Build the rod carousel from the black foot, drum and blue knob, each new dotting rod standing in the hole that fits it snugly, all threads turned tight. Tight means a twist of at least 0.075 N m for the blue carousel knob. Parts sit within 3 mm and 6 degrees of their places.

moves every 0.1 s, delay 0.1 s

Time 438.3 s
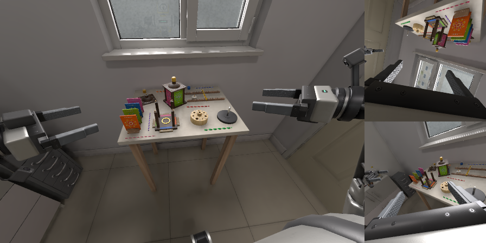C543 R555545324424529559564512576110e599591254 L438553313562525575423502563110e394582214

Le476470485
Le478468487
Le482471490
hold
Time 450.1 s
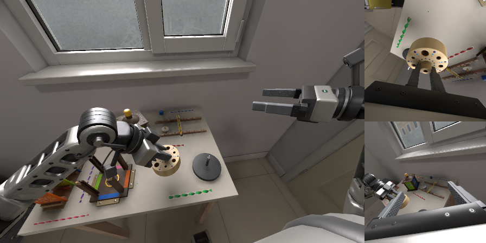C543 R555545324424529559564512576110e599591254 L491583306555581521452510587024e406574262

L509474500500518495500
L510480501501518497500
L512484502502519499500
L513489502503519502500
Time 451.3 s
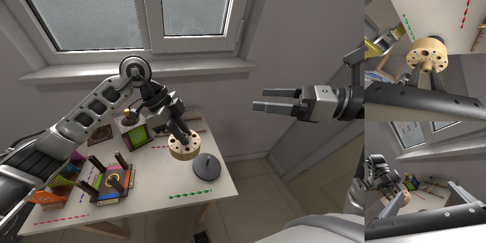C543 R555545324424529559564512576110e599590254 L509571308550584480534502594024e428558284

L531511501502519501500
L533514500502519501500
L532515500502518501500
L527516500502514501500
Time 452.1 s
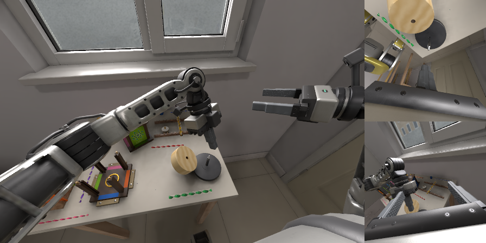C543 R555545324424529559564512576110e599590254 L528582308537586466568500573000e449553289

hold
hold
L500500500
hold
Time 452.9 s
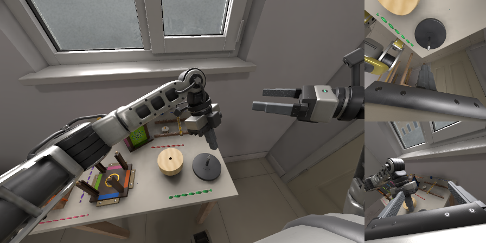C543 R555545324424529559564512576110e599590254 L528582308537586466568500574000e450553289

L489503501500496500540
L476506501500491500540
L466509502500487500540
L461510502500485500540
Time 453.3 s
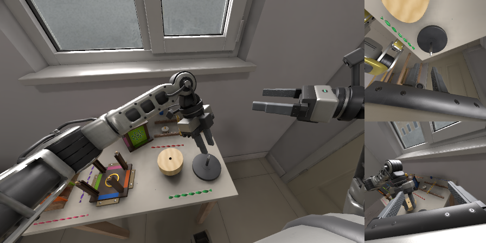C543 R555545324424529559564512576110e599590254 L520584309541587470559500581040e439557287

L457511503500484500540
L455512503500482500540
L457515503500482500500
L463516503500482500500
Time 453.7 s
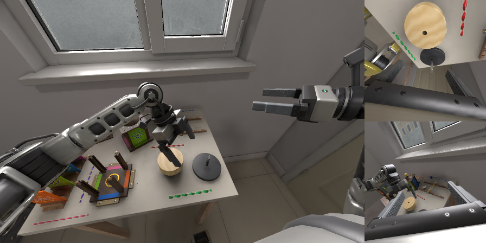C543 R555545324424529559564512576110e599590254 L501590310547586482536500593110e419562279

L473517503500484500500
L482518502499486500500
L491517501499488500500
L496513501500491501500
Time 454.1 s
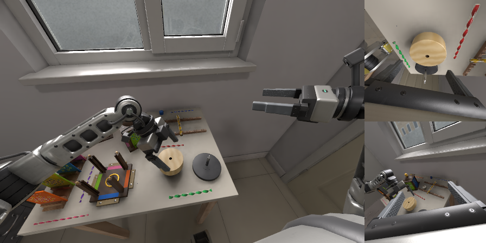C543 R555545324424529559564512576110e599590254 L493597311550586492515500599110e411567271

L499507501
L500502500500499500500
hold
L500500500
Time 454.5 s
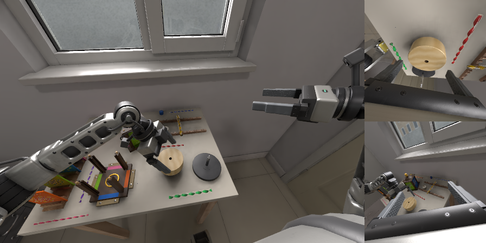C543 R555545324424529559564512576110e599590254 L492599311550587494511500599110e410568270

L500501501
L501505501
L502510500
L501515500
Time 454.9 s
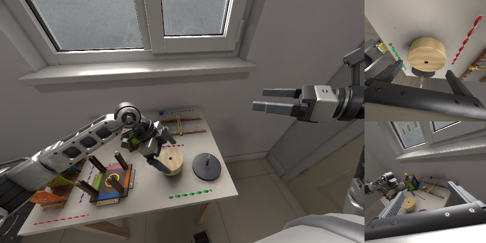C543 R555545324424529559564512576110e599590254 L493601311550586494511500599110e410568270

L501517500
L500516500
L500515500
L500512500
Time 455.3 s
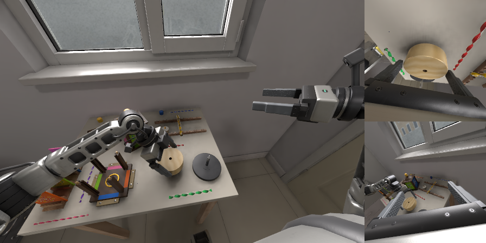C543 R555545324424529559564512576110e599590254 L493608311550586494511500599110e411571268

L500509500
hold
hold
hold
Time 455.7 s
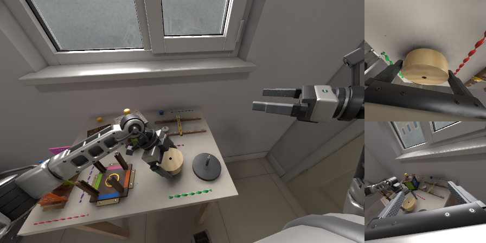C543 R555545324424529559564512576110e599590254 L493610311550586494511500599110e411572268

L500500500500500500460
L500500500500500500460
L500500500500500500460
L500500499500500500490
L500500499500500500490
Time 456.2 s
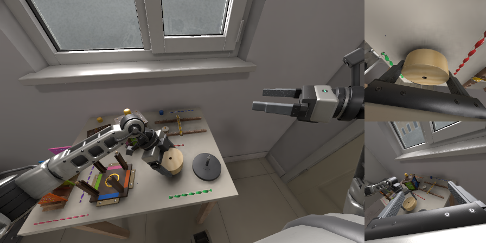C543 R555545324424529559564512576110e599590254 L493610311550586494511500599098e411572268

L500500500500500500490
hold
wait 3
R494504503497497502500 L500493500501500500500e501501500
R487508506494494504500 L501486501503501500500
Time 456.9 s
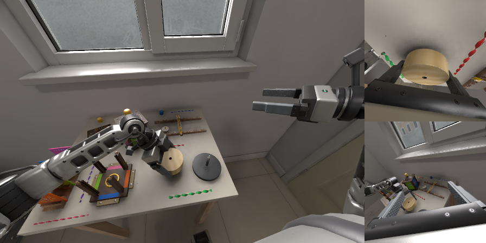C543 R554545324423529557562514577110e599590254 L493609311550587495511500599098e411572268

R481511508492491506500 L502481502506502499500
R479512509490490507500 L501481503509504498500
R477513511489489507500 L501483503512505496500
R475513512488488507500 L502484504515506496500
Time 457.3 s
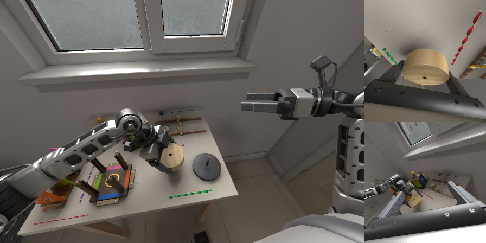C543 R545550328413528541549531582110e599590259 L493602312552585503516487598098e409570267

R475514511488487508500 L502486505517507496500
R476514511488487508500 L503487505517508495500
R476514511489488508500 L503487505517507495500
R476513512489488508500 L503487505517507496500
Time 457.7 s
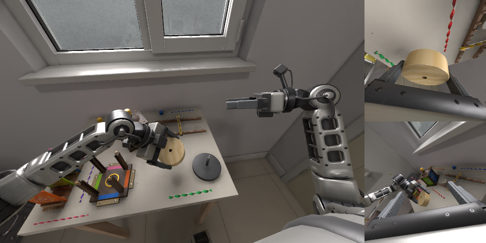C543 R535556333404522519528550582110e596589267 L495596314559579518524461589098e405571264

R476513511488488508500 L502487504518507496500
R476513511488488508500 L502486504518507495500
R476513511489488508500 L503486504517507495500
R477512512489488507500e476501523 L503486504517507496500
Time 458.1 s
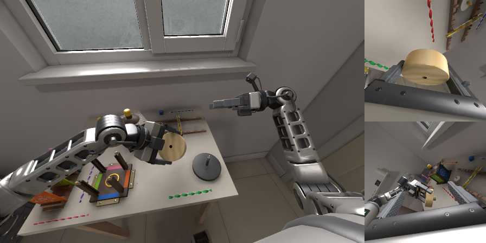C543 R524562338401512498506566575110e589590277 L496590316566568531530438573098e402571260

R478512512488488507500 L503486504517507496500
R478512510488488508500 L503486503518508495500
R479510507488488508500 L503486503518508495500
R481507503488488508500 L503485503517507496500
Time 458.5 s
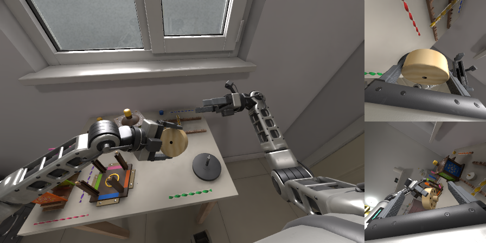C543 R515567342402498478485578561110e578589286 L497584318574554539532420550098e399572256

R484504497488488507500 L502486503517507496500
R486502491489488507500 L503486502518507495500
R489499487490489507500 L503486502518507495500
R491498486490490507500 L503485502517507496500
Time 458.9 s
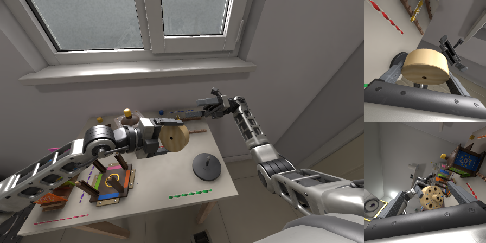C543 R509568339409483463466584543110e571589289 L498578319581538544530408524098e397572252

R494498489492492505500 L503485503517507496500
R495499492494494504500 L502485502517507496500
R498499495 L502487501517507496500
L502488501515506496500
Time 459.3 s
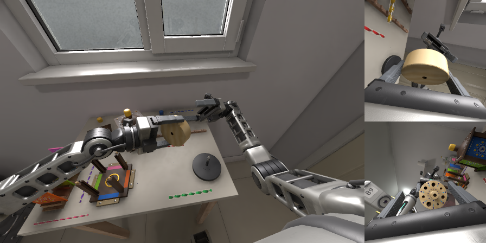C543 R507567335414473457458585532110e567590289 L499572319588523542526403498098e395571252

L502490501512505497500
L502492501509504498500
L501496500505502499500
hold
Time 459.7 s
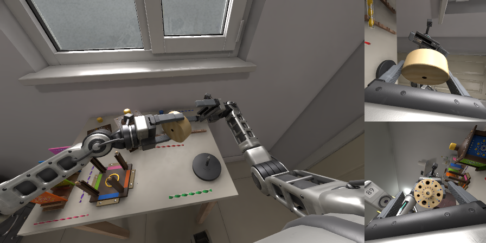C543 R507567335414474457458585532110e568590289 L500569320591514540522404484098e396572251

hold
hold
R496500496500500500460
R493500492500500500460 L500499500
R491500489500499500460
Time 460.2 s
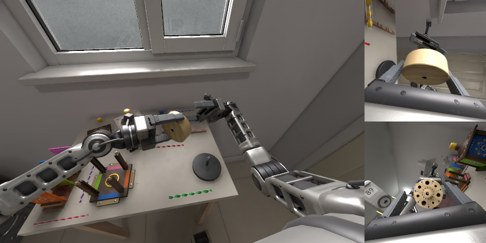C543 R505567334414474457458585532070e567591287 L500569320591514540522404484098e396572251

R491500488500499500475
R490500488 L500500500
R491500488
R492500490
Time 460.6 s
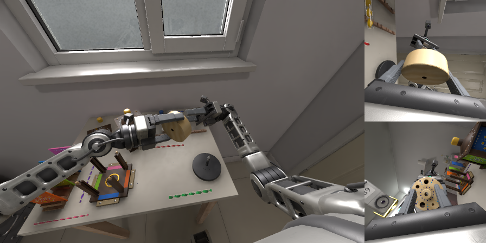C543 R501567329414474456458585532045e567594284 L500569320591514540522404483098e396572251

R494500491
R495500493
R496500495
hold
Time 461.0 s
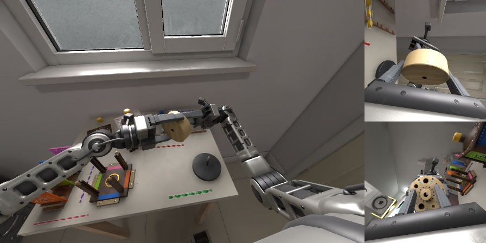C543 R499567326414474456458585532045e566595282 L500569320591514540522404484098e396572251

hold
R500500500500500500460
R500500500500500500460
R500500500500500500464
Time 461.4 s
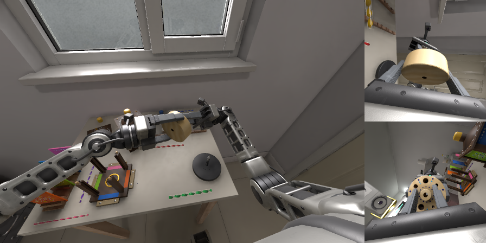C543 R499567325414474456458585532025e566595282 L500569320591514540522404484098e396572251

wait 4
L500500500501500500500
hold
hold
L500500500500500500512
hold
hold
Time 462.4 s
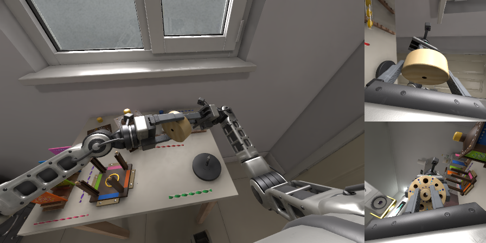C543 R499567325414474456458585532025e566595282 L500569320591514540522404483110e396572251

hold
R501499501 L499500498
R505499505 L494500492
R509497509502500499500 L487499486
R511495510505499497500e502492513 L479497483500499502500
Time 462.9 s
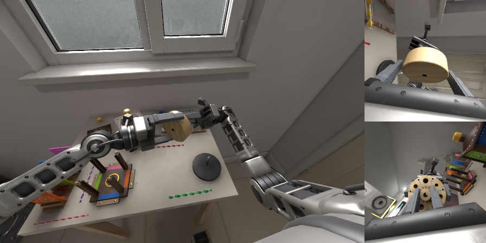C543 R500567327414474456458585532025e567594283 L498569318591514540522404483110e394572248

R511493508508498496500 L473495485499498505500
R510494502512497494500 L465492492498496508500
R510495497515497492500e518487513 L459488500498494511500
R509498491516497492500e523487509 L455485507498493515500
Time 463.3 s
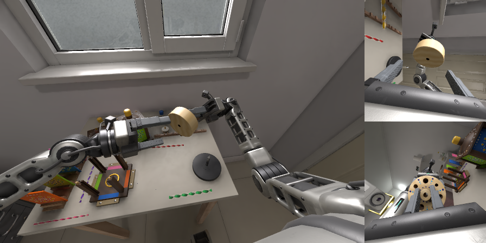C543 R505565329414488450463582543025e571589289 L485566313587523544531406486110e384562239

R509501488517497492500e522489505 L452484511497492517500
R508505487517497493500e524489503 L450483512497492517500
R508506486517497493500e524489501 L449483511497492517500
R508506486517497493500 L448483507498492518500
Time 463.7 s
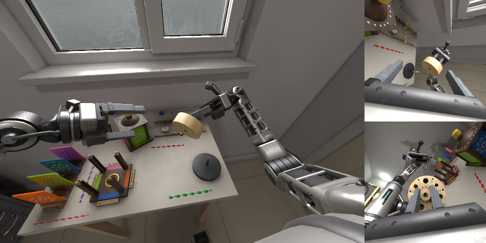C543 R509566323417514447471571564025e581584291 L462558318571547553557418496110e377548234

R508507487517497492500 L448484503499493518500
R508507487517497492500e522489499 L447486500499494518500
R509507487517497492500e525486498 L447487497499494518500
R510506487518497493500 L447489493500494518500
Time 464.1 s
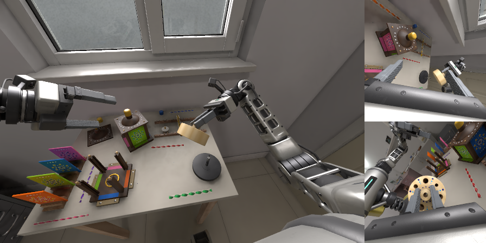C543 R512569318421534449475558578025e590580290 L442553318553562557575434503110e375539228

R509506487518497493500 L447491489500494518500
R508506488517497492500 L447496484499494518500
R509505489517497492500 L448501480499494518500
R509505489517497492500 L448505476500494517500
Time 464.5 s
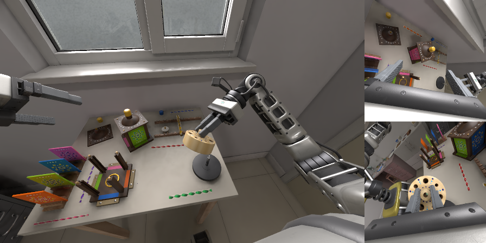C543 R516572312430558459477535591025e596577288 L416550311527575561590458512110e373533216

R509506489517497492500 L449507473500494517500
R509507491516497492500 L449508471500493517500
R510508495516496491500 L450508471500493517500
R510509498515496490500 L452508473500494516500e513485461
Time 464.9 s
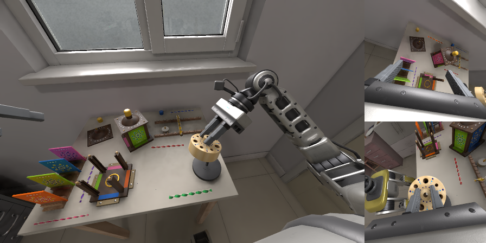C543 R520575309440575473475515596025e601573287 L394553299501578562596482521110e377525196

R509511500514496490500e509488501 L457506476500495514500e513489468
R507513501511496492500e512486500 L465505481500496511500
R506513502508497493500e509489500 L475503485500497508500
R504513501505498496500 L487503492499498505500
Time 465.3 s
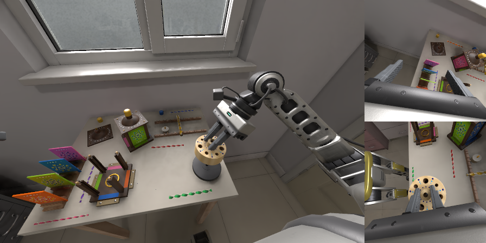C543 R523580309450585483471503596025e605568287 L380555291486577562597497526110e382522185

R502510500502499498500
R501506500
L500500500
R500500500
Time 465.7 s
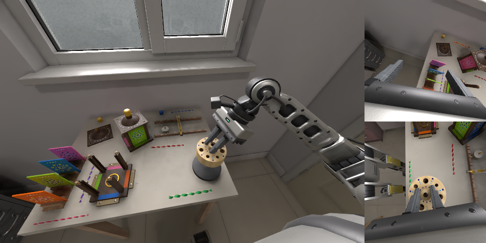C543 R524583309453587485470501595025e606569286 L378556290483577561596500527110e382521185

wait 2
R500501500
R500503500
R500504500
R500505500
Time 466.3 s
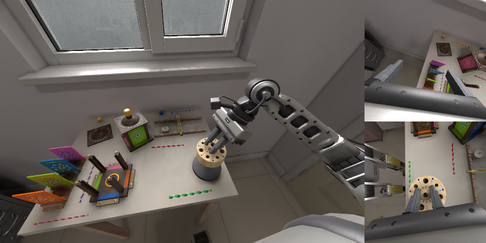C543 R524584309453587485470501595025e606569285 L378556290483577561596500527110e382521185

R500505500
R500505500
R500505500
R500506500
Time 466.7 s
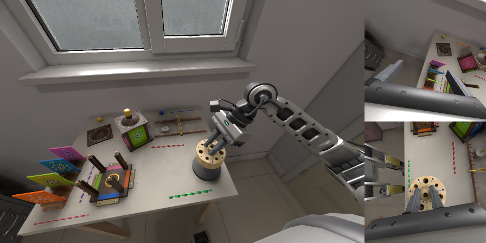C543 R524587309453587485470501595025e606570284 L378556290483577561596500527110e382521185

R500506500
R500505500
R500505500
R500505500
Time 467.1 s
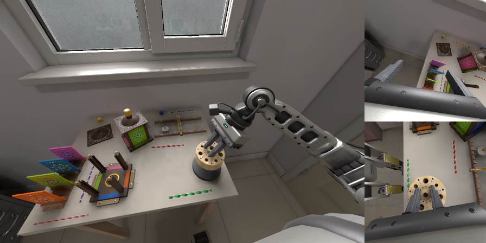C543 R524589309453587485470501595025e607570283 L378556290483577561596500527110e382521185

R500504500
hold
hold
R500506500
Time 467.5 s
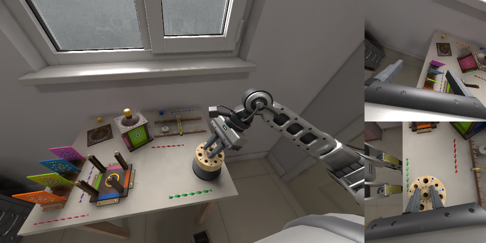C543 R524591309453587485470501595025e607570283 L378556290483577561596500527110e382521185

R500513500
R500518500
R500520500
R500519500
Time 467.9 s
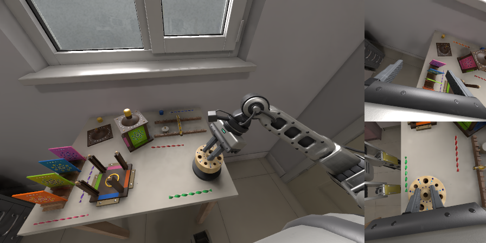C543 R524596309453587485470501595025e607572280 L378556290483577561596500527110e382521185

R501516500
R500511500
R500506500
R500502500
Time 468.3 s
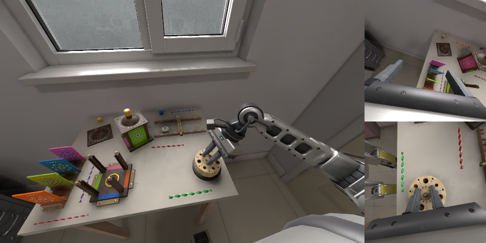C543 R524603309453587485470501595025e608573278 L378556290483577561596500527110e382521185

L500500500
hold
hold
R500500500
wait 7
R500500500500500500514
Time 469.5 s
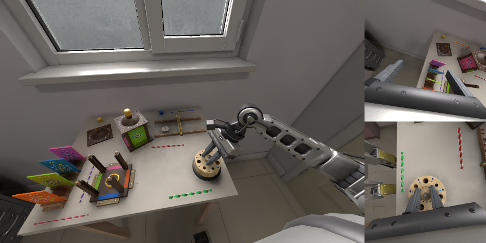C543 R524603309453587485470500595025e608573278 L378556290483577561596500527110e382521185

hold
hold
hold
R500498500
R499492501500501500500
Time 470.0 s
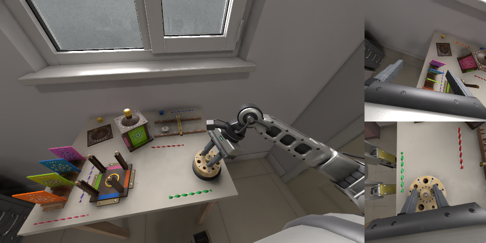C543 R524603309453587485470500595039e608573278 L378556290483577561596500527110e382521185

R497485503
R492482507498503502500
R485484513496506504500
R476491520494509506500
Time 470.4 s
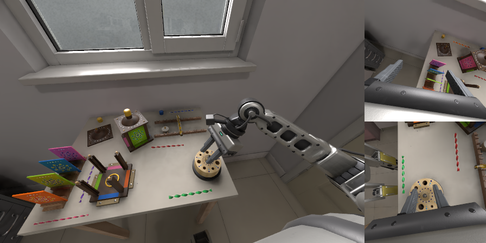C543 R522596311450586485474502596039e604573282 L378556290483577561596500527110e382521185

R469497526493511507504
R466501532492513507500
R465502536493515505500
R466502539495516501500
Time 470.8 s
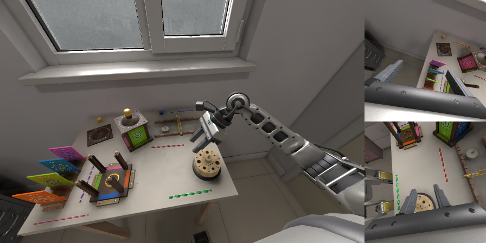C543 R508595323440579485490511599043e592579290 L378556290483577561596500527110e382521185

R468500542496517498500
R469499543496518496500e461498524
R470499544497519495500e460495523
R470499544497519494500e460490523
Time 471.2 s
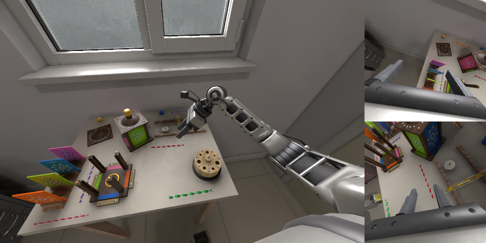C543 R494595341440580495515518597043e575578300 L378556290482577561596500527110e382521185

R471499544498519494500e460485522
R472500544498519494500e460483519
R474501543499519495500e462483516
R478504541502518497500e468486511
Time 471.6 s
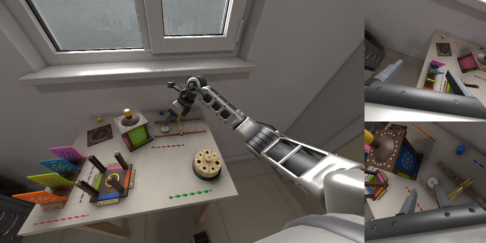C543 R482595359448585506542519589043e558571309 L378556290483577561596500527110e382521185

R482507539505518498500
R486510538508517500500
R489512537510517501500
R492513536511517501500
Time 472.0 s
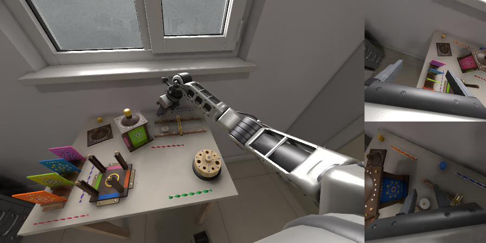C543 R474598375453585525563513576043e548567311 L378556290483577561596500527110e382521185

R493513535512516501500
R493512532511515501500
R494511529510514501500
R496509523508511501500e487493501
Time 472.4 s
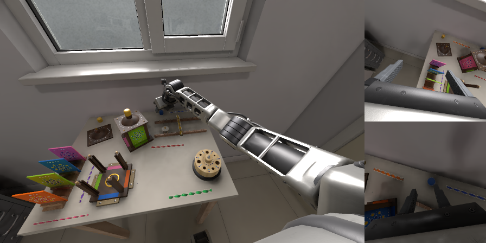C543 R471604389460579547579503561043e540566310 L378556290483577561596500527110e382521185

R498506517506508501500e492492502
R500503509e497495501
R500501503
R500501500501501500500
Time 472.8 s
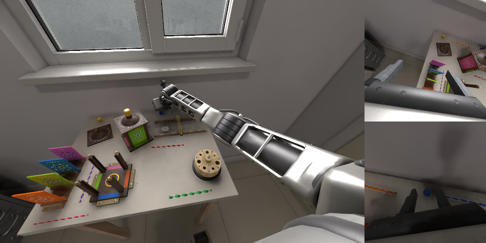C543 R470606395464575556584500553043e538563311 L378556290483577561596500527110e382521185

R500500500
R500500500500500500500
hold
hold
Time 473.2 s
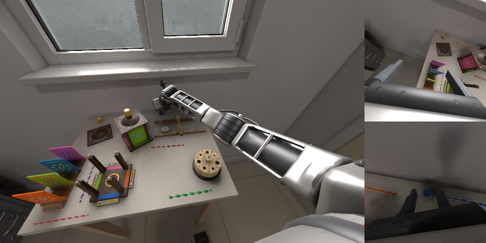C543 R470606395465574557585500553043e538563311 L378556290483577561596500527110e382521185

R500505500
R500510500
R500513500
R500513501
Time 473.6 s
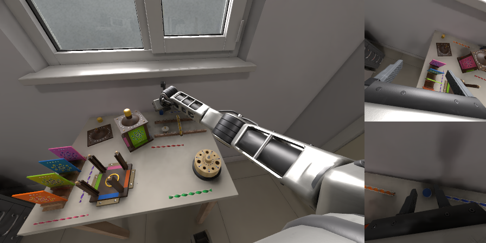C543 R470608395465574557585500553043e537564310 L378556290483577561596500527110e382521185

R500512500
R500511500
R500509500e499498501
R500506500e500497502
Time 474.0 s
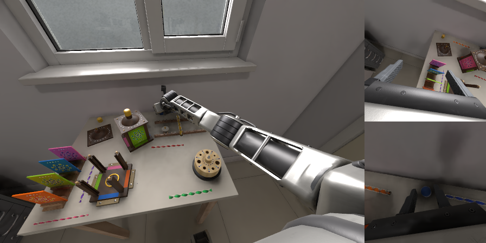C543 R470614395465574557585500553043e535564310 L378556290483577561596500527110e382521185

R501503501
hold
hold
R500499500500500500460
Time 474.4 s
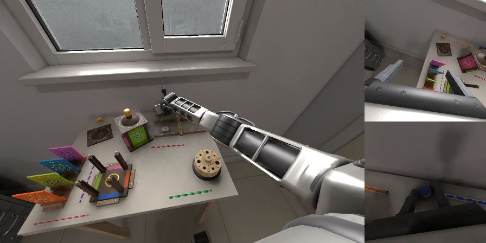C543 R470615396465574557585500553043e535564310 L378556290483577561596500527110e382521185

R500500500500500500460
R500500500500500500467
hold
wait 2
R501492497500499500500
